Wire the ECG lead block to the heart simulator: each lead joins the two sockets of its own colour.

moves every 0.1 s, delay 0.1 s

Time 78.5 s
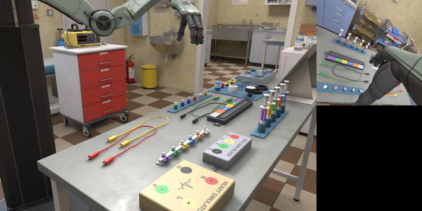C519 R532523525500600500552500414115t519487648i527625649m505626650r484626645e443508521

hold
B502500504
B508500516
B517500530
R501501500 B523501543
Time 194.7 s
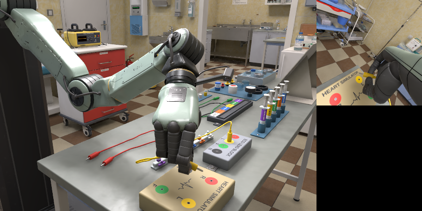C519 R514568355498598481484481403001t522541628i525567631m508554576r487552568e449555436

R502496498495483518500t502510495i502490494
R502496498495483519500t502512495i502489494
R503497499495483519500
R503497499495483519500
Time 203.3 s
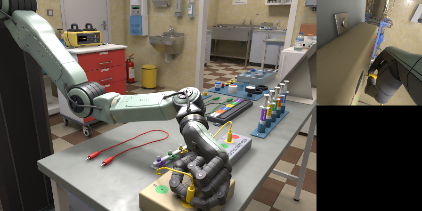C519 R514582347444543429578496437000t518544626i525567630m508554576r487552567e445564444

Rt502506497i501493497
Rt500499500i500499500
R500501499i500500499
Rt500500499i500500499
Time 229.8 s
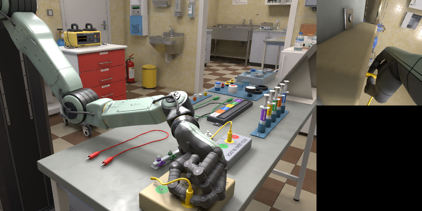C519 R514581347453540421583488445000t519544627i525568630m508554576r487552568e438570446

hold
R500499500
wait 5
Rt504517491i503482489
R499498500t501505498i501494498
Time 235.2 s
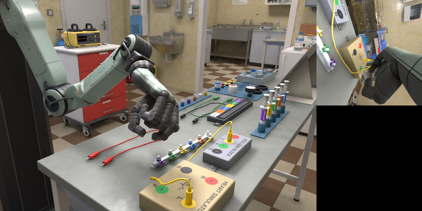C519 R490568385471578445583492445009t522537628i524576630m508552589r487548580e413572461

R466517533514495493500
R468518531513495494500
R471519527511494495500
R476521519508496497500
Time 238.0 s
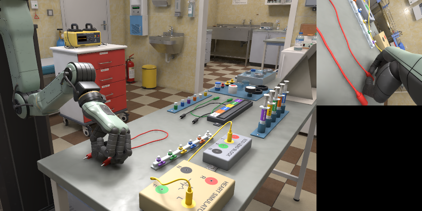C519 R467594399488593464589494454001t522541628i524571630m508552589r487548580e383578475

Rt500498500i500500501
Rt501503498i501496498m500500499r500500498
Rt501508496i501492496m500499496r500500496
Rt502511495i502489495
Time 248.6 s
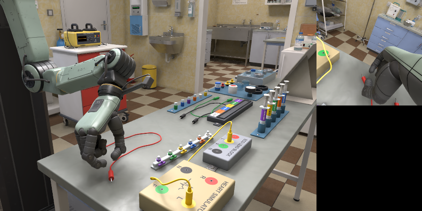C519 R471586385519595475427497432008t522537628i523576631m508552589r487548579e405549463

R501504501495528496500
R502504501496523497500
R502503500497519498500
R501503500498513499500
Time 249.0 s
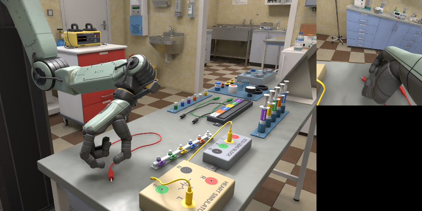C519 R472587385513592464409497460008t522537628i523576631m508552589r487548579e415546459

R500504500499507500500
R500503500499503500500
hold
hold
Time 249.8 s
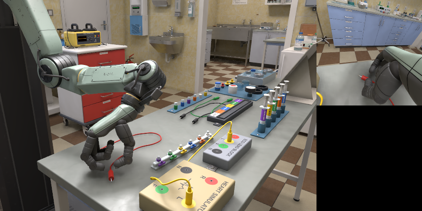C519 R471591385507593463403497476008t522537628i523576631m508552589r487548579e420543456

R500510497
R500506497
hold
Rt500499501
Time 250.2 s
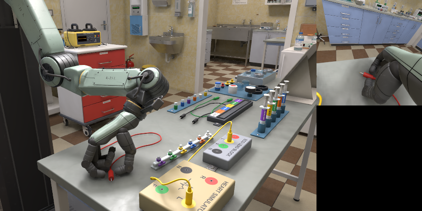C519 R472595385506593465403498478008t522537628i523576631m508552589r487548579e421542455

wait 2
Rt500502501i500496500
Rt500504501i501495500
Ri501495500
Ri501495500
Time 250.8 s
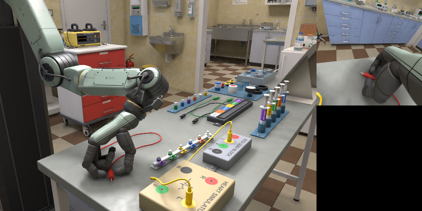C519 R472595385506593465403498477004t523539629i524572631m508552589r487548579e421542455

Ri500495500
Rt499503500i500495500
Rt500501499i500498499
R499503500t500505497i501494496m500500497r500500498
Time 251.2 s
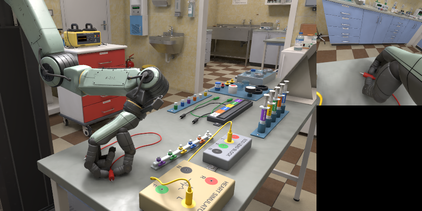C519 R472594385506593465403498478000t522541629i524568631m508552589r487548579e421542455

Rt501510495i502490494m500500496r500500496
Rt501511495i502490494m500500496
Rt501512495i502489494m500500496r500500496
Rm500500496r500500497
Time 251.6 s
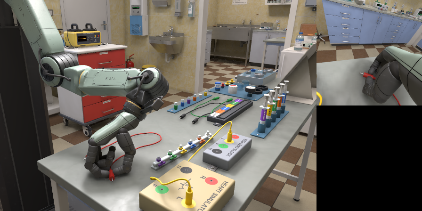C519 R472595385506593465403498478000t523542627i525567630m508553585r487548575e421542455

Rm500500496r500500497
Rm500500496r500501497
hold
R501499499t501511496m500500497r500501497
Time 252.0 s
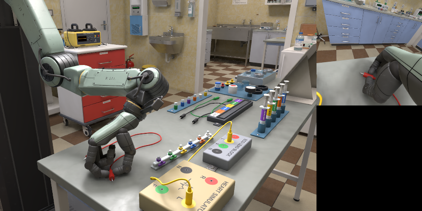C519 R472595385506593465403498478000t523542627i525567630m508553580r487549571e421542455

R504495497499498499500
R509486496498496498500t501509496i502491495m500501497r500501498
R513478498497494497500t501505498i501494498r500501498
R516472502496489500500t501504498i501496498r500502499
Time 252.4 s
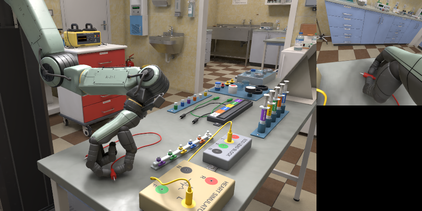C519 R476589383511592463404500472000t522542628i525567630m508554576r487550568e421542456

R517469508496484504500i501495498
R517470513497482508500i501494497
R516474516497481510500t500506497i501493496
R515477519497481512500t500508497i501492496
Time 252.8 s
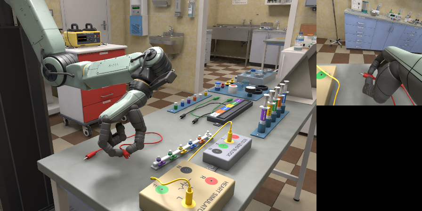C519 R482577387512592462413491452000t523542628i525567631m508554576r487552568e421543460

R513480522498481514500t501509496i502491495
R512482523498482514500t501510496
R511483524498483515500t502511495i502490494
R511485525498483516500
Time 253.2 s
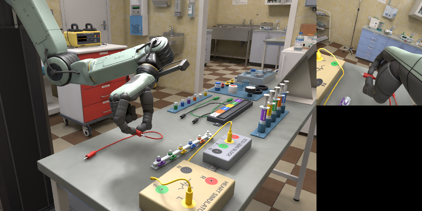C519 R487569397503592461434473430000t522542628i525567631m508554576r487552568e421544466

R510487526499483517500t502512495i502488494
R509489525500484517500
R510490525499484517500
R513491523499482517500
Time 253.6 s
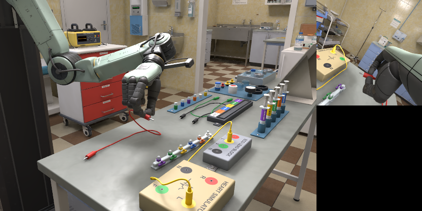C519 R491563408490591459463458417000t522542628i525567631m508554576r487552568e422544471

R517491519498481516500t501511495i502490494
R520492516497481515500t501512494i502489493
R521492515497481514500
R522493515497481514500
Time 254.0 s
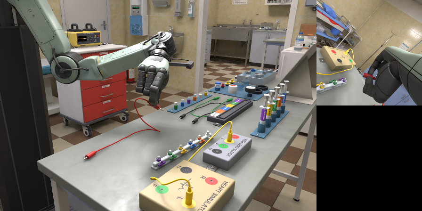C519 R499559417480585451499450413000t522542628i525567631m508554576r487552568e422544475

R523494514497480514500
R523495514496480515500
R523495513495481515500
R524496512495481514500
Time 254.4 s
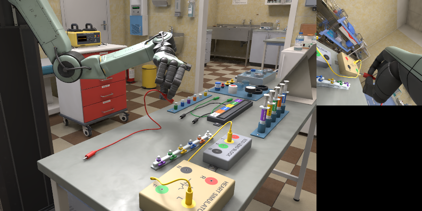C519 R509555422477577440536449422000t522542628i525567631m508554576r487552568e423544478

R525498511496481514500
R525499510495481514500
R526500509494481514500
R527501508494481514500
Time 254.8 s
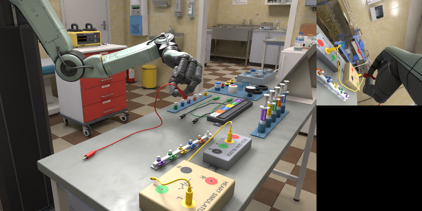C519 R520554427480566428567456441000t522542628i525567631m508554576r487552568e424543479

R527503507495482514500
R527505505494482514500
R528506503494482513500
R529509502494482513500
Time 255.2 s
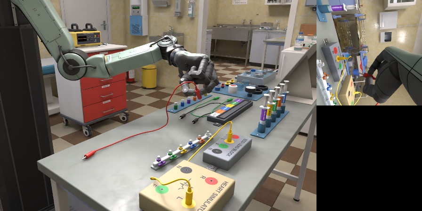C519 R532555429487555417589469466000t522542628i525567631m508554576r487552568e426542479

R530511500493482513500
R529514497493483513500
R529517495493483512500
R528521493494485511500
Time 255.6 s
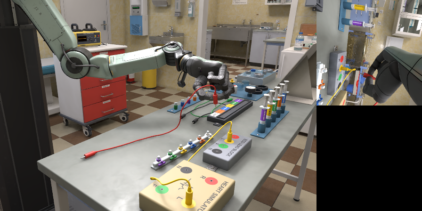C519 R546559429499543410599487493000t522542628i525567631m508554576r487552568e431540477

R524524491495487509500
R519524490497490506500
R513525490499495503500
R508521491500498501500
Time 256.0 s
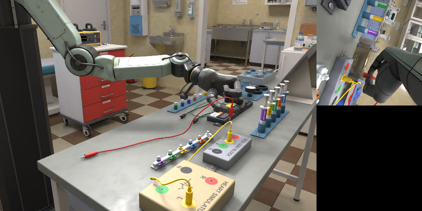C519 R557569426510536407599499510000t522542628i525567631m508554576r487552568e436537475

R503516493
R501509496t502510496i502490495
R500504498t501506497i501493496r500500499
Rt501505498i501494497
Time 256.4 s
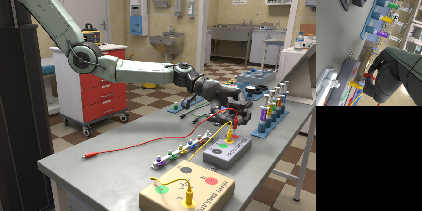C519 R558575423510536407599500511000t522542629i525567631m508554576r487552568e438536474

hold
hold
hold
R500502500499500496500
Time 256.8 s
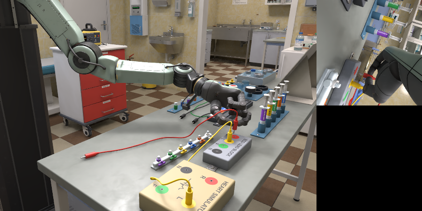C519 R558575423510537408599500511000t522541629i525567631m508554576r487552567e437536474

R501505500498500493500
R501506501t501506497
R501505501
R501505500t501506498
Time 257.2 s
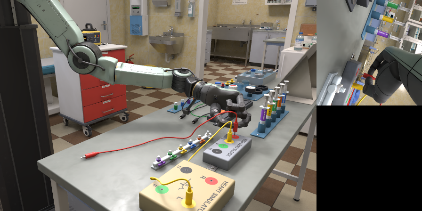C519 R559577423513534407599494511000t522541629i525567631m508554576r487552567e438536474

R500505500
hold
R499501500
hold
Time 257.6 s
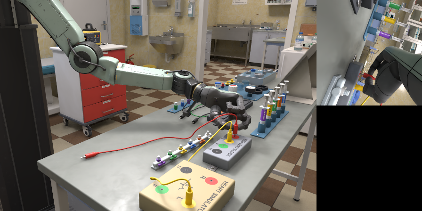C519 R559579423513534407599494511000t522541629i525567631m508554576r487552567e438535474

hold
hold
R500501499
R500502499
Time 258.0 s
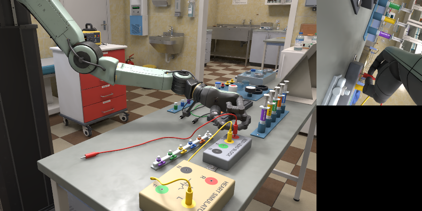C519 R559579423513534407599494511000t522541629i525567631m508554576r487552567e438535474

R500503499
R500504499
R500504499t501507497i501493496
R500504499t502508496i502492495
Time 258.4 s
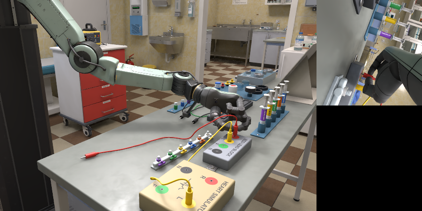C519 R559580423513534407599494511000t522541629i525567631m508554576r487552567e438535474

Rt502509496i502491495
Rt502510496i502490495
Rt502512495i502489494
hold
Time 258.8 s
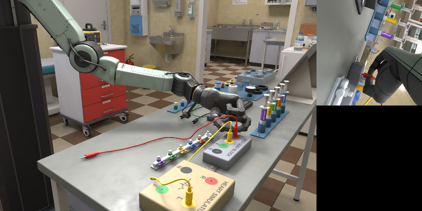C519 R559580423513534407599494511000t522542628i525566631m508554576r487552567e439535474

Rt502509496i501491495
Rt501503499i500497499
R500501499t500499500i500501500
R500500499
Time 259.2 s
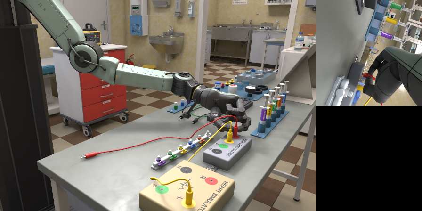C519 R559580423513534407599494511000t522541629i525567631m508554576r487552567e439535474

R500500499501500499500t500499500
R500499499502502498500t500499500i500501500
R499499498503503496500t501497500i500503500
R499499497504503495500t500495500i499504500
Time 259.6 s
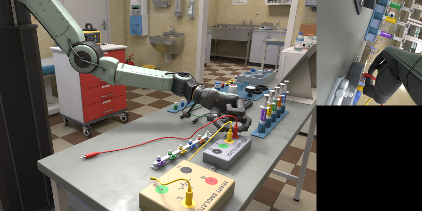C519 R559580423512536408599491509002t522540629i525569631m508554576r487552567e439535474

R499499497505504496500t500496500
Rt500499500i500503500m500499503r500499502
R500499500t500502500i500502500m500499507r500497507
Rt500503500m500500507r500497509
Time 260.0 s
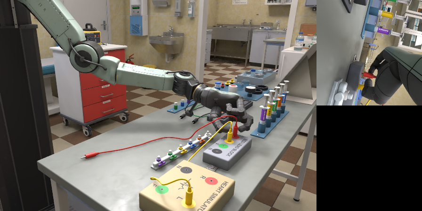C519 R558580422510540409599487505008t522536629i524573631m508553578r487551568e439535474

Rm500500507r500498508
Ri500498500m500500508r500500506
Rt500504500i500495500r500500504
Ri500495500
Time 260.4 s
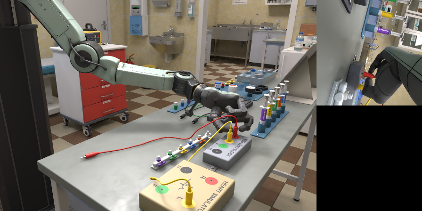C519 R558580422510540409599487505005t522539629i524573631m508552588r487548579e439535474

Rt500504500i500494500
Rt501503498i501495497
Rt502513492i503486491m500500497r500500497
Rt503522486i505479485m500499496r500500496
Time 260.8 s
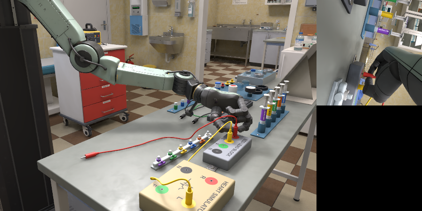C519 R558580422510540409599487505000t522541629i524568631m508553589r487548580e439535474

Rt503524485i505478484m500500496
Rt503524486i505477485m500500496r500500496
Rm500500496
Rt504523487m500500496r500500497
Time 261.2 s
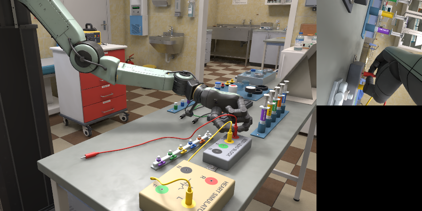C519 R558580422510540409599487505000t522544627i525568630m508552584r487548574e439535474

Rm500500496r500501497
hold
Rm500500496r500501497
R499501501
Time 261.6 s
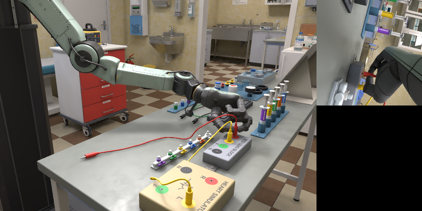C519 R558580422510540409599487505000t522544627i525568630m508552578r487550570e439535474

R499503500m500501498r500501498
R499505500
R498508500m500501499r500502498
R498510500
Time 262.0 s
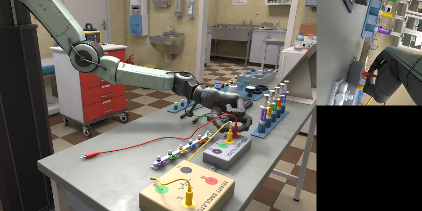C519 R558581422510540409599486505000t522544627i525568630m508553576r487551568e440534474

R498510500
R498510500
R497511500
R497512500
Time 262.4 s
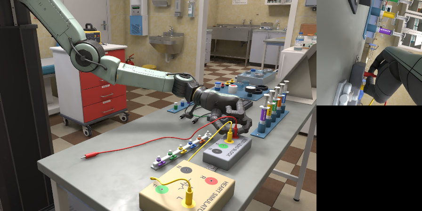C519 R558582422510540409599486505000t521544627i525568630m508554576r487552567e440534474

R497514500
R497514500500500501500
R497515500
hold
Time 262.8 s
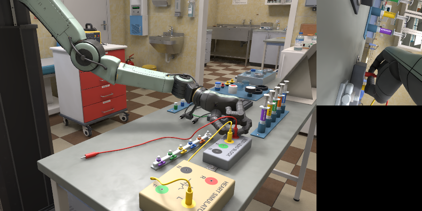C519 R558583422511540409599485505000t519545626i525568630m508554576r487552567e441534474

R497515500
hold
hold
R498510501
R498507501
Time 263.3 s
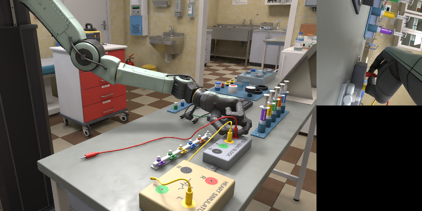C519 R558583422511541409599485505000t518545625i525568630m508554576r487552567e440534474

R499503501
R499500501
R499498501
R499496501
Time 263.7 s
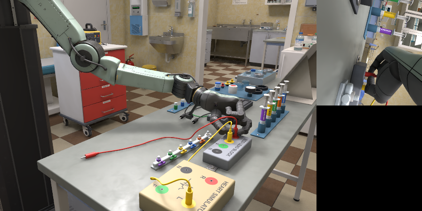C519 R558582422510541409599486505000t520545626i525568630m508554576r487552567e439535474

R500496501
R500496501
hold
Rt504522488i505476483
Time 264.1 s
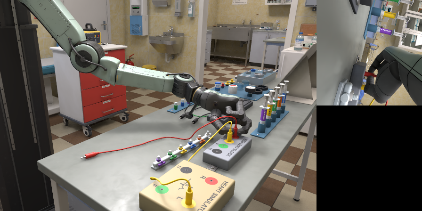C519 R558582422510540409599487505000t521544626i525568631m508554576r487552567e439535474

Rt503517491i504481488
Rt501506498i501493497
Rt501500500i500499500
Rt501500500i500500499
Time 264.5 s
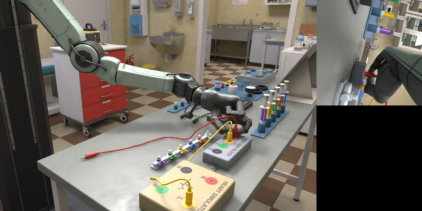C519 R558582422510540409599486505000t520543627i524569632m508554576r487552567e439535474

Rt500500499i500500499
Rt499500499i500500499
Rt499498499i500502499
Rt500494501i500507499m500499504r500498504
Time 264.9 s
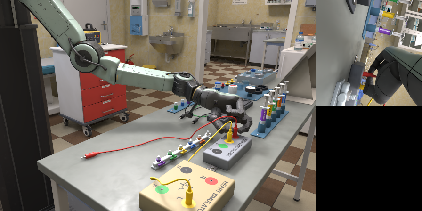C519 R558581422510540409599486505002t521541627i524570631m508554576r487552567e439535474

Rt501493502i499508499m500499507r500497507
Rt502496502i500504500m500500507r500497508
Rt501500501m500500507r500499507
Ri500499500m500500507r500500505
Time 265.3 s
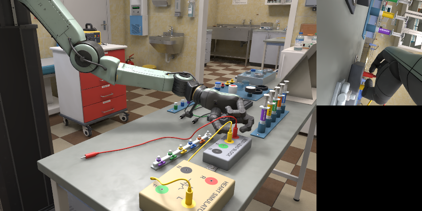C519 R558581422510540409599486505011t522535628i524578630m508553583r487548575e439535474

Rr500500503
R500500502r500500502
R499498504i500499500
R499496507
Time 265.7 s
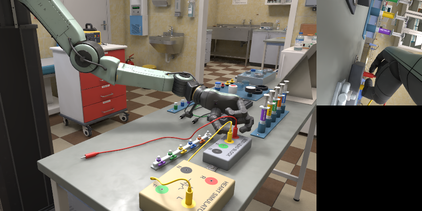C519 R558581423510540409599486505009t522536629i524577630m508553589r487548579e439535474

R497493512
R494485521
R489477528
R482469529503504499500
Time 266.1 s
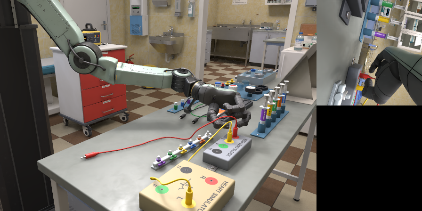C519 R556576430510540409599486505009t522536628i524576630m508553589r487549580e434538478

R476465526506509498500
R472466519507512497500
R470470512509515497500
R468475506511517497500
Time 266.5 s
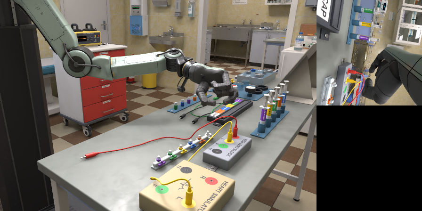C519 R545562440500549413598483491009t522536628i524576630m508553589r487549580e428541481

R467478502511518497500
R464481498510518497500
R462484496510518497500
R460487494511517497500
